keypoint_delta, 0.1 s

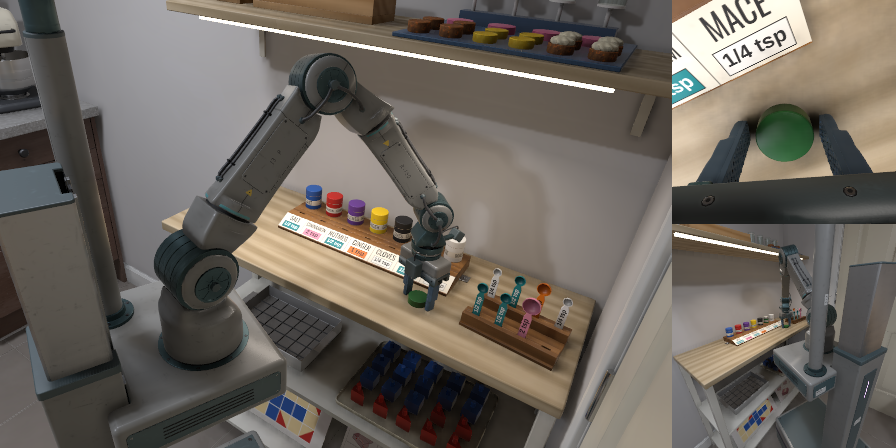R 229 691 870, 1 100 0, 60 -1 -80, 59. Base. Camera 1544, 3 50 86, 100 -6 0

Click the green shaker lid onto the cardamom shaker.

R500500500528500463472500537 B500500500
